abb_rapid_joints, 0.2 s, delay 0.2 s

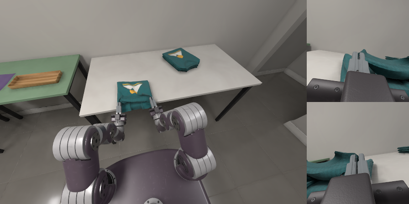R joints -8 42 96 31 0 -106 0, 525 -124 864, 89 13 44, 14 -99 0, 6. L joints -9 43 94 32 0 -105 0, 530 113 864, 89 -15 44, -16 -99 -1, 3. Torso joints 627. Base. Camera 16 -17 1496, 60 -14 -79, -23 -97 0
T_ROB_R: MoveAbsJ [-7.7,41.9,96.4,31.3,-0.5,-106.0,-0.1], vmax, fine, tool0;
T_ROB_R: g_MoveTo 6.2;
T_ROB_L: MoveAbsJ [-9.1,42.8,94.4,32.0,-0.3,-105.5,-0.3], vmax, fine, tool0;
T_ROB_L: g_MoveTo 3.0;
Set_torso [627.2];
Set_base [0.0,0.0,0.0];

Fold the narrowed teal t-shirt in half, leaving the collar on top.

T_ROB_R: MoveAbsJ [-6.6,21.2,95.8,48.2,0.0,-89.9,0.1], vmax, fine, tool0;
T_ROB_R: g_MoveTo 2.5;
T_ROB_L: MoveAbsJ [-7.9,23.6,92.0,49.8,0.3,-90.3,-0.4], vmax, fine, tool0;
T_ROB_L: g_MoveTo 2.2;
Set_base [-0.1,0.0,0.0];
